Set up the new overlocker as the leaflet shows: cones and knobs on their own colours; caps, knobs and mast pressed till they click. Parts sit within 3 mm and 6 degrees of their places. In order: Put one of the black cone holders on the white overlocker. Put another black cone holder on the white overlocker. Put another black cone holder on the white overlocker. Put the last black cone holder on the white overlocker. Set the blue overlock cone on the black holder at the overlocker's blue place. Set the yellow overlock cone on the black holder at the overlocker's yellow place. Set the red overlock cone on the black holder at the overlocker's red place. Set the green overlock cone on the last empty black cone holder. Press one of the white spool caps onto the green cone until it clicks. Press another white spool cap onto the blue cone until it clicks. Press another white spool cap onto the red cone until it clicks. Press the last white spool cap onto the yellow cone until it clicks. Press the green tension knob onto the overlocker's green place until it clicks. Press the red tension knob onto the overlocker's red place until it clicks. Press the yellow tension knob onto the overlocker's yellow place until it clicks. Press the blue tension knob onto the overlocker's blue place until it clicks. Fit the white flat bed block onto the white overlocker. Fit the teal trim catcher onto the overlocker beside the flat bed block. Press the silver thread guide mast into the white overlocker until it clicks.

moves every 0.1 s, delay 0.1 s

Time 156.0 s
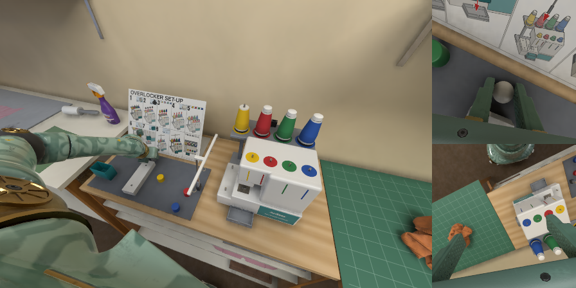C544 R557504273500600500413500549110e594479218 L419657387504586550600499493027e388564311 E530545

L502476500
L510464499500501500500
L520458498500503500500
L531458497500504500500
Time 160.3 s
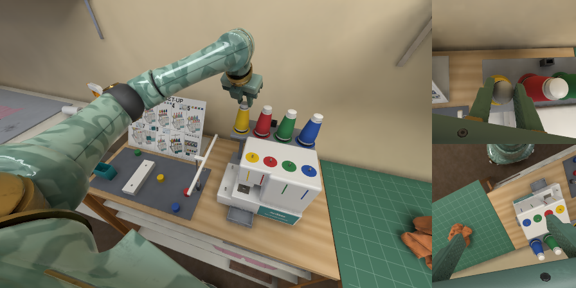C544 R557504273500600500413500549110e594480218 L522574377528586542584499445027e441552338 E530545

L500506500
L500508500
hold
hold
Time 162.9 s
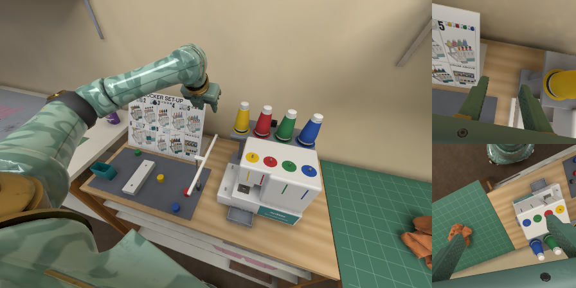C544 R558504273500600500413500549110e594480218 L487583380518586548594500466042e411553331 E530545

L450523508500490501500
L451522508500491501500
L451522508500491500500
L450522508500490500500
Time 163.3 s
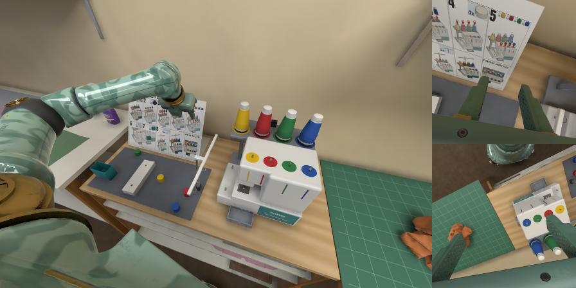C544 R557504273500600500413500549110e595480218 L465593384510586549598500481042e397553322 E530545

L450522508500490500500
L450522508500490500500
L451522507500490500500
L451522507500490501500
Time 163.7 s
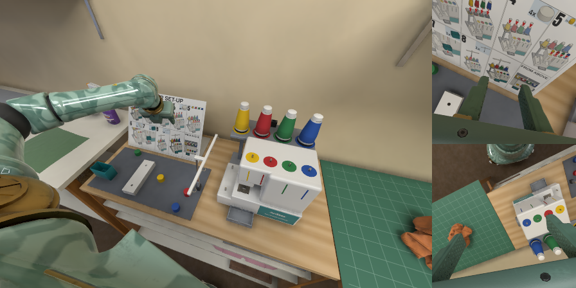C544 R557504273500600500413500549110e595480218 L443603388503586550600499496042e387549314 E530545

L451522507500490501500
L450522508500490500500
L451523508501488500500
L453524507500487501500
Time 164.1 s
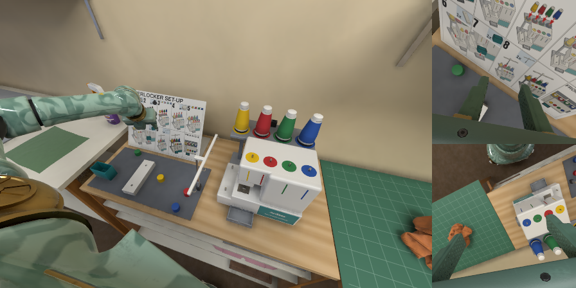C544 R557504273500600500413500549110e594480218 L422613392495587550599499511042e382546309 E530545

L457526506500488501500
L462530505500491500500
L468537504500495500500
L474541504
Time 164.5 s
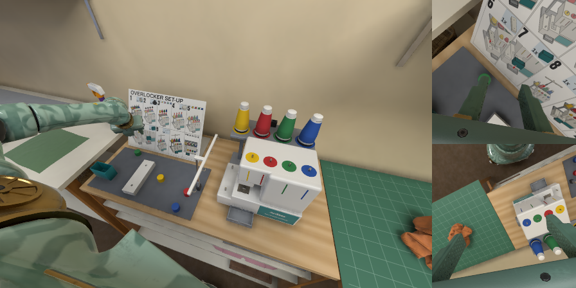C544 R557504273500600500413500549110e594480218 L402626395486587548596500528042e382548308 E530545

L485538502
L494531500
L499518499
hold
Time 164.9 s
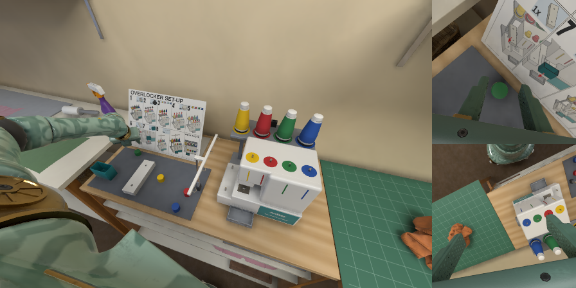C544 R557504273500600500413500549110e595480218 L394642396485587548596500529042e385556310 E530545

hold
hold
L500509500500500500506
L500519501
